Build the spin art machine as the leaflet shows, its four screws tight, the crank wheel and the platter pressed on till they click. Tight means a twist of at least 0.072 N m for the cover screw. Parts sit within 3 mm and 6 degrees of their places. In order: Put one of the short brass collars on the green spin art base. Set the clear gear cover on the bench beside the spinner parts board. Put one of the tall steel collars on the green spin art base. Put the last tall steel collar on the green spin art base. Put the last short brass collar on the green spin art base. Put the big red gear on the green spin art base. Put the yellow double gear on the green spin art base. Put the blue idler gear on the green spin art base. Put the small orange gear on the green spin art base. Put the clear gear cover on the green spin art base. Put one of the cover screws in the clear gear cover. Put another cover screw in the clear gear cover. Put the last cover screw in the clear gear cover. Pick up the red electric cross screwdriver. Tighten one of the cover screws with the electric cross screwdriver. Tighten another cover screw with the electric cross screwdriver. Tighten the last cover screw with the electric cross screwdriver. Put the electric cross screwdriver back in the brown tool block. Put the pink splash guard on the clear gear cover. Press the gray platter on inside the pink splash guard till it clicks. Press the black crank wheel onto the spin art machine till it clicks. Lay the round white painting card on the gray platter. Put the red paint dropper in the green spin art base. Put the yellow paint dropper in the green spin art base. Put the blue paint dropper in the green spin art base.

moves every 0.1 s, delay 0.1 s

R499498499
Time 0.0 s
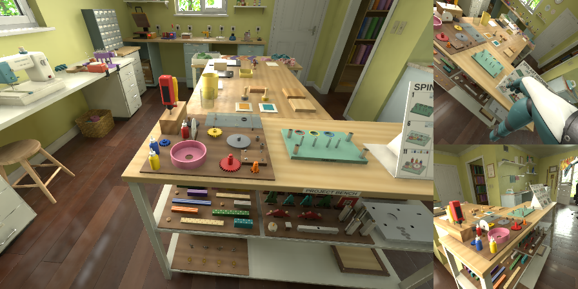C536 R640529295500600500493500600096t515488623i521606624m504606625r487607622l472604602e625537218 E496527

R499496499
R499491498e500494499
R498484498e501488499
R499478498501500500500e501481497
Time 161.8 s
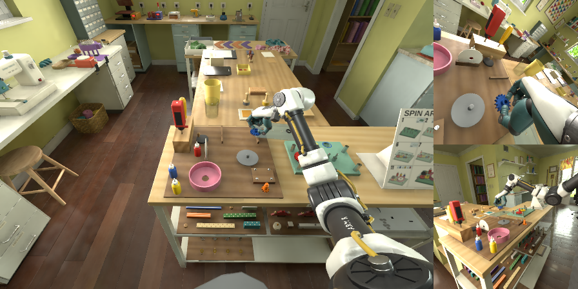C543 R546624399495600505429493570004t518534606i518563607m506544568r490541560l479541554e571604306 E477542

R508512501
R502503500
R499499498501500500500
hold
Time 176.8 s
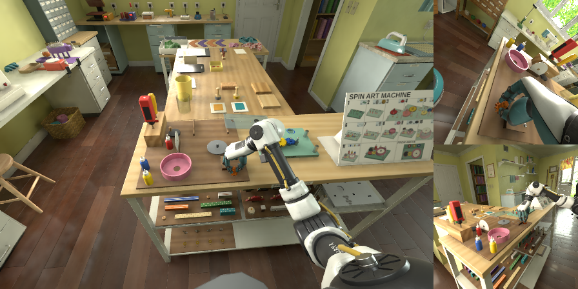C543 R519643366500600500401500514007t515534624i524556626m506556625r490540561l479541555e564620293 E477542

R528482515500514500500r500501497l500500498
R534488518500518500500
R538491520500520500500l500501498
R537491520500519500500r499501499
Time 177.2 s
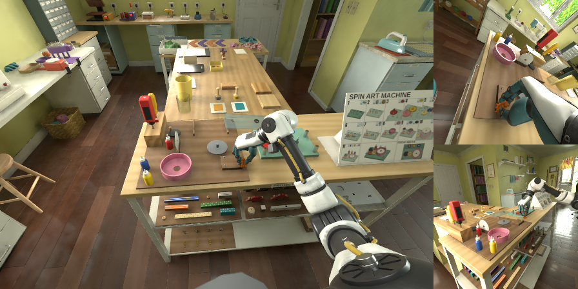C543 R530637372500600500405500532007t515534624i524556626m506556625r491541558l479541552e575614295 E477542

R536491520500519500500
R536491520501520500500
R536491520501520500500r500502499
R537491520500519499500
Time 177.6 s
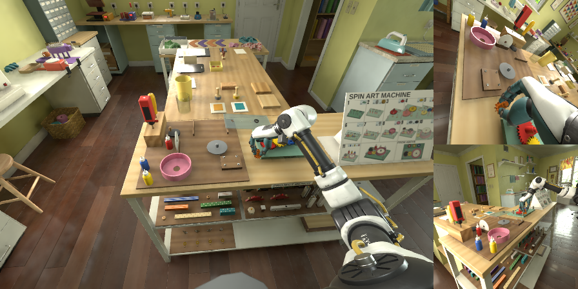C543 R546633381500600500418500558007t515534624i524556626m506556625r490541557l478542551e585606294 E477542

R537491520500519499500
R536491520501519500500
R537491520501520500500
R537491520500520500500
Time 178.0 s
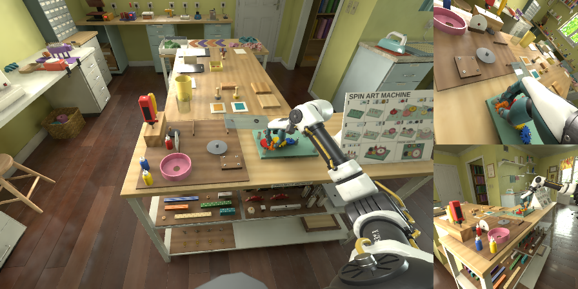C543 R561631389500600500437500578007t515534624i524556626m506556625r490543556l478542551e590601295 E477542

R537491521500519499500
R536491520500519499500t501513496i498492497
R535491520501519499500t502514496i498491497m500494498
R536491520501520499500
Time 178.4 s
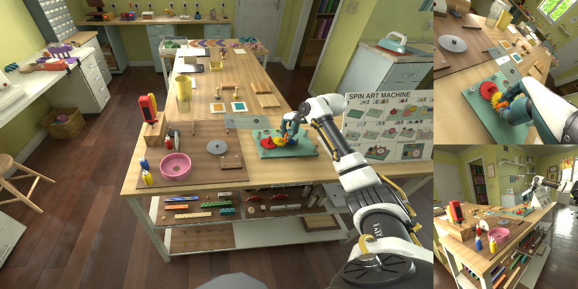C543 R577628398499600499462500592007t515534624i524556626m506556625r490543556l478542551e589597299 E477542

R534492519500519499500
R531495517500517499500t501514496i498491496m499494497
R519505510501511499500
R507514503
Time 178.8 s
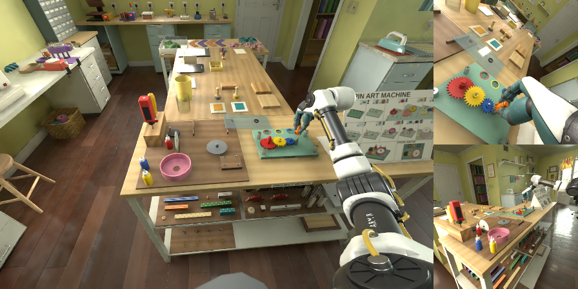C543 R592625406499600499488501599006t515534624i524555626m506556625r490543556l478542551e584594305 E477542

R501512499
hold
hold
R498498498
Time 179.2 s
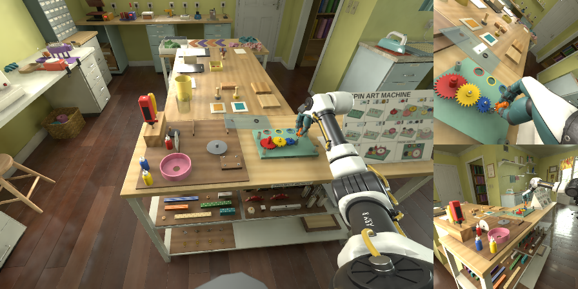C543 R594630408500600500492500600006t515534624i524555626m506555625r490543556l478542551e583595306 E477542

hold
hold
hold
R499502497501500501500
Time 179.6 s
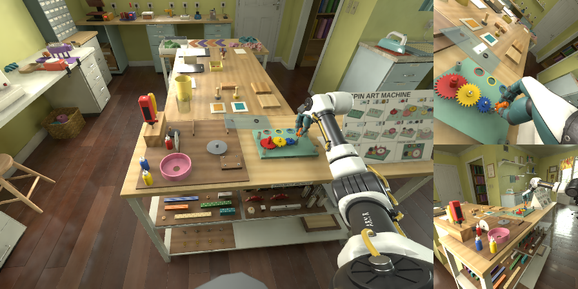C543 R594630408500600500492500600006t515534624i524555626m506555625r490543556l478542551e583596306 E477542

R499506496502500502500
R500507496
R500505497
R499504498
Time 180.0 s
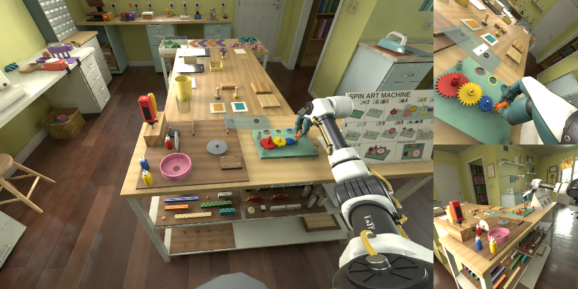C543 R594633407499600502492498600006t515534624i524555626m506555625r490543556l478542551e584597304 E477542

R499504498
R499502498
hold
hold
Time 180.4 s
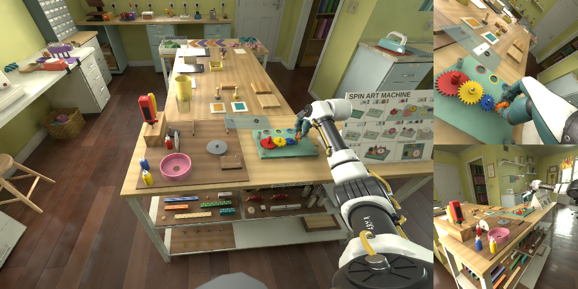C543 R594635407499600502492498600006t515534624i524555626m506555625r490543556l478542551e584597303 E477542

hold
R499500498501506500500
R499502499501512500500
R499504498500514500500
R499504498500512500500
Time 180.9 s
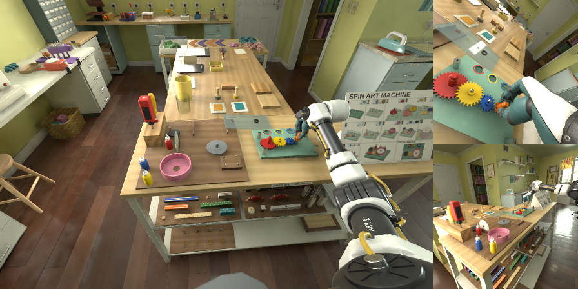C543 R594636407499600503500497600006t515534624i524555626m506555625r490543556l478542551e584599302 E477542

R499506498500507500500
R498506499
R499504499
hold
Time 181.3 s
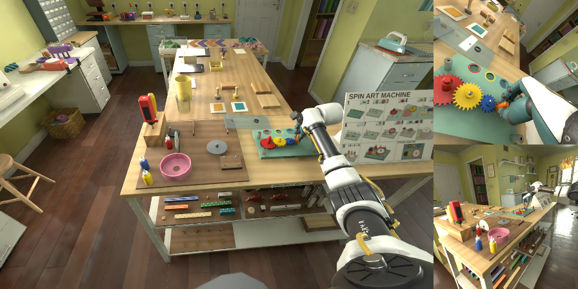C543 R594638407499600503511497599006t515534624i524555625m506555625r490543556l478542551e582601302 E477542

Rt501512496i499494498m500496498
Rt500510497i499495499m500497499
Rt501511496i498494498m500496498
Rt500506499i499497499m500498499
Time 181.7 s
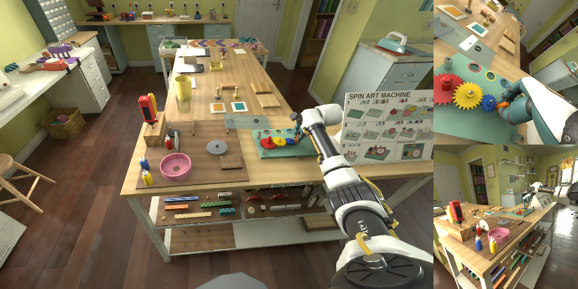C543 R594639407499600503511498599006t515534624i525555626m506556625r490543556l478542551e581601302 E477542

Rt500499500i500500499m500499500
Rt500498500i500502500m500502500
Rt500496500i500504500m500504500
Rt501490500i500511500m500512500r500499502l500499501
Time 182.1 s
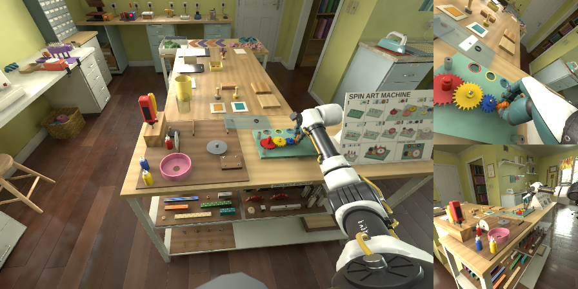C543 R594639407499600503511497599009t514532624i525556626m506557626r490543556l478542551e581601302 E477542

Rt501490500i500513500m500513500r500497503l501497503
Rt501495500i499509500m500508500r500499505l500498505
Rr500499503l500499503
Rt500501500r500500502l500500502
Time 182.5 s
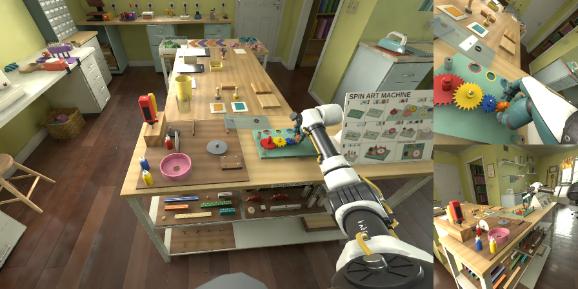C543 R594639407499600503511498599031t515523624i524569626m506570625r490541559l479539554e582601302 E477542

Rr500500502l500501503
Rr500500502
Rr500500502
Rr500500502l501500501
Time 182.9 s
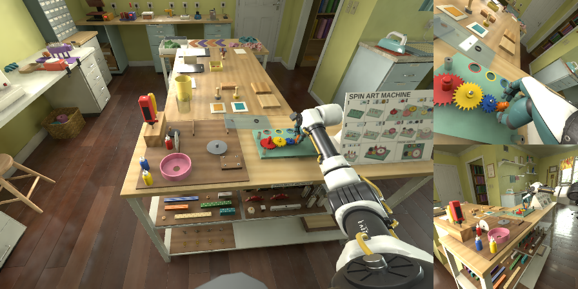C543 R594639407499600503511497599031t515524624i523569626m506570625r490541563l478540558e582601302 E477542

Rm501500500r500500502
Rr500500502
R499494498l500499501
R498479498r500499501
R495465500500501500500
R481469508499504503500
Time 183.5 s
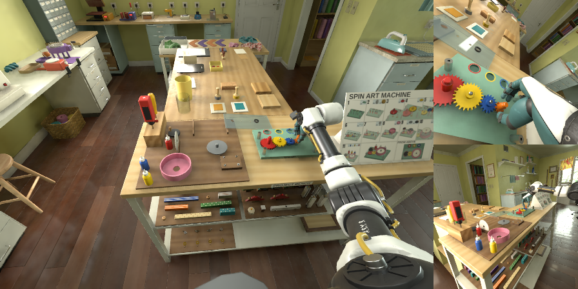C543 R594636407499600503511498599031t515524624i523569626m507570625r490540565l479539559e582601302 E477542

R467485515498507507500
R471496512
R488498505500502502500
R500498499500501500500
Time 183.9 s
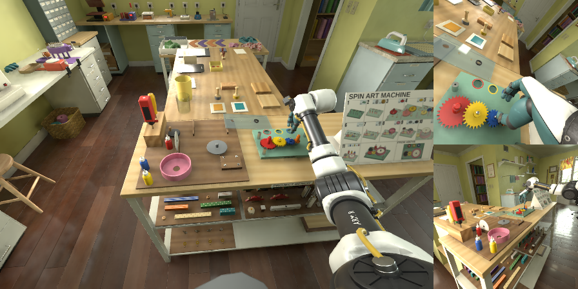C543 R584628412493600501517500598031t515524624i523569626m507570625r490540566l478539559e574599309 E477542

R501498497
hold
Rt500498500i500503500
Rt500485502i501519500m500510501r500500506l501500501
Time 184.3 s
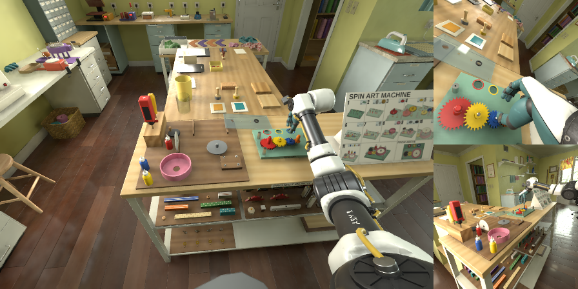C543 R584629412493600501518500598031t515524624i523569626m507570625r490540566l478539559e574599309 E477542

Rt500463497i500540493m499529498r498510529l501499515
Rt500450487i498546487m498545491r495543547l497521541
Rt499457481i497537484m497547483r495575535l490561539
Rt499476485i498521488r498573510l490583506
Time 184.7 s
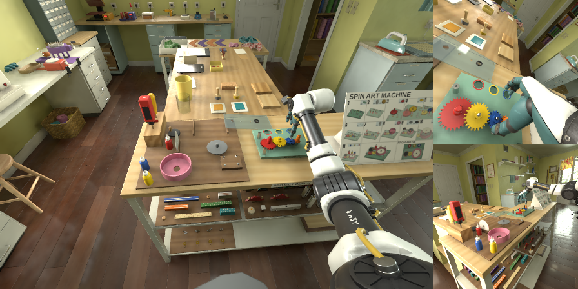C543 R584629412493600501518500598096t515489623i523607620m506599624r488551598l479539580e574599309 E477542

Rt500490492i499511493m499515491r502544493l492560485
Rt501497496l500525484
Rt501499498r501510494l501507493
Ri500500499m500501499r500507496 B501497504
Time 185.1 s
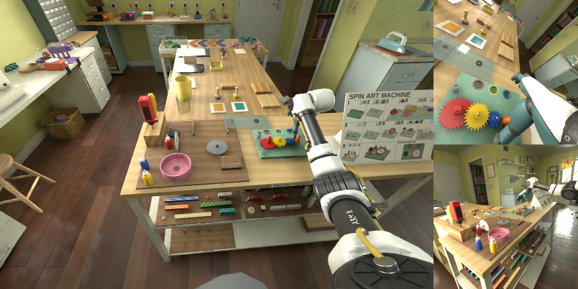C543 R584629412493600501518500598096t515464607i521630608m504630609r487624608l468620588e574599309 E477542

Rl500503497 B504488517
B509475535
Rl500501498 B513464550
B516458559
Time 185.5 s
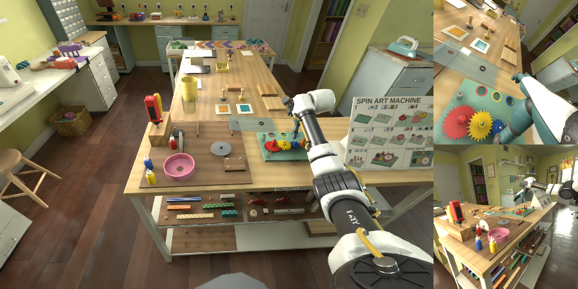C543 R585628413493600502518499598096t516464606i521630607m504631608r487631604l469625584e576599312 E477542

B517457562
B517459560
B513467549
B509476534
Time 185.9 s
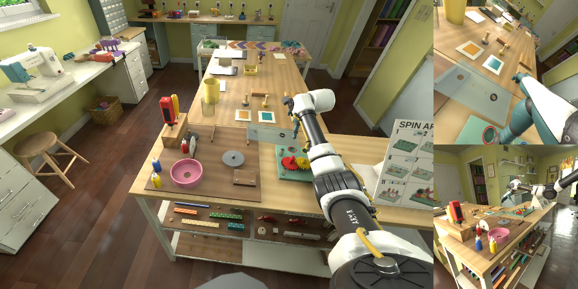C543 R584630412492600501518501598096t516464606i521630607m504631608r487631604l470623586e572599309 E477542

B504489516
hold
hold
hold
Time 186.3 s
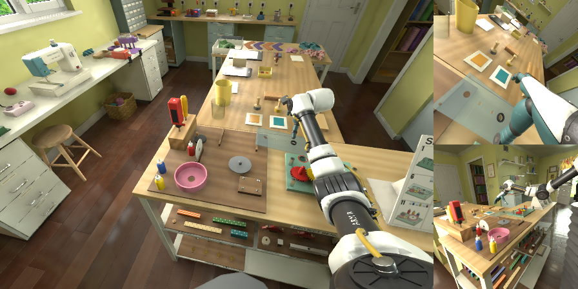C544 R583629411493600501518500598096t516464606i521630607m504631608r487631604l470623586e573599307 E477542

hold
hold
hold
hold
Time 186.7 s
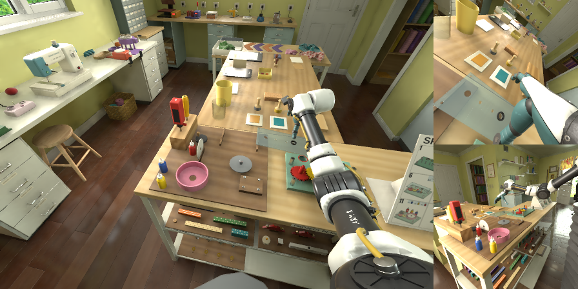C543 R585629412493600501518500598096t516464606i521630607m504631608r487631604l470623586e574599309 E477542

hold
hold
hold
R493516502500501501500t500501502i500499501m500499501r500498502l500501499
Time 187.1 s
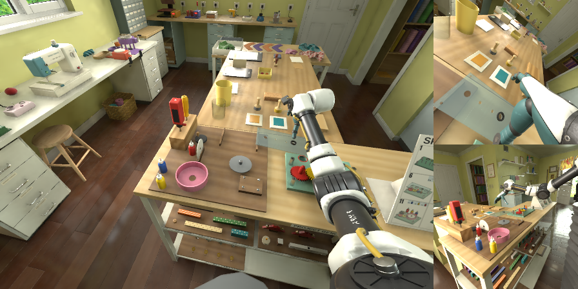C543 R584629412493600501518500598096t516464606i521630607m504631608r487631604l470623586e574599309 E477542

R486532505500502502500t500506505i500496503m500498501
R485532504499502502500t500503502i500498501
R490519503t500508505i500496503m500497501
R495507500t499500500i500501500m500500501
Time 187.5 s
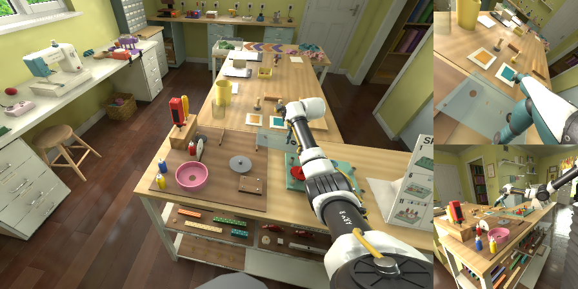C543 R580639413490600500520502598096t516468609i521627609m504629609r487629606l470623585e569601310 E477542

R499501498t500504503i500498502m500499501
R500498498501501500500t500495497i500501499m500501500
Rm500500501
Rt500496497
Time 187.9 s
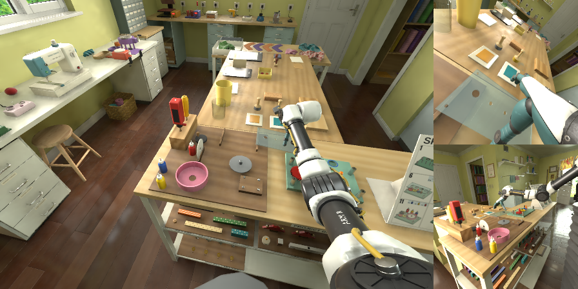C543 R579641414490600501521501598096t515470611i521626610m504628610r487629606l470624585e567602310 E477542

Ri500501500
hold
hold
R500506497
R500515497500501500500
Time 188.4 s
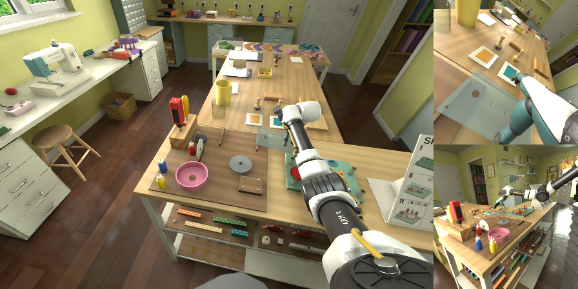C543 R579641414490600501521501598096t515466608i521628609m504628611r487629606l470624585e567602310 E477542

R500520497
R500517498
R499514498
R499510498
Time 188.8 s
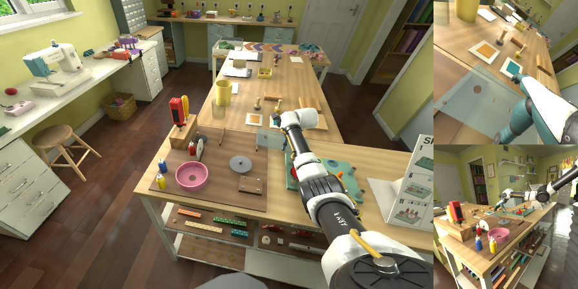C543 R579649414490599501522501598096t515466608i521628609m504628611r487629606l470624585e566603310 E477542

hold
R500500498
hold
hold
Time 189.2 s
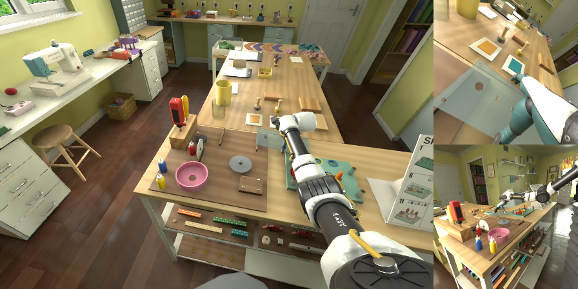C543 R579652414490600501522501598096t515466608i521628609m504628611r487629606l470624585e565604310 E477542

hold
Rt500506506i500487509m500487509r500488509l502489511
Rt500511509i500487510
Rt500511508i500488509m500488508r500488509l501490509
Ri500501499r500496503
